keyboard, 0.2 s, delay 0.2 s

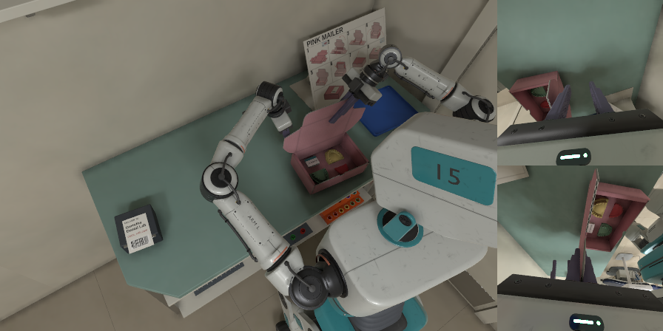R 290 857 725, -52 82 -25, 42 0 -91, 3. L 126 902 715, 25 93 26, -42 -14 90, 46. Base. Camera 1902, 0 85 53, 100 0 0

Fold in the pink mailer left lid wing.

R> x3 L> a1 s19
